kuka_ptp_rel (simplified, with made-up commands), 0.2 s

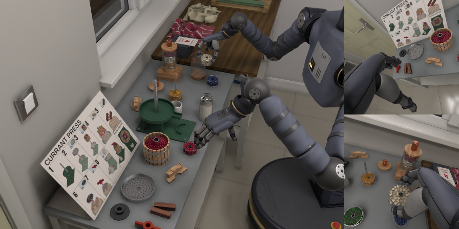R joints 9 36 10 131 29 -98 57, 478 -342 167, 23 30 -93, 80 -60 0, 49, tips 15 14 124, 24 77 125, 6 78 125, -10 42 56, -22 42 51. L joints 58 53 -33 112 55 -97 37, 549 292 269, 0 0 -100, -100 0 0, 96, tips 15 12 123, 21 -106 124, 4 -106 125, -13 -107 122, -28 -104 102. Torso joints 610. Camera 747 1150 1129, -5 -75 -65, -100 8 -2

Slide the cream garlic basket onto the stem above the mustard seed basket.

R: PTP_REL {A1 10.53, A2 -3.11, A3 -11.21, A4 -5.48, A5 -10.11, A6 -4.75, A7 7.64}
R: GRIP(34.2)
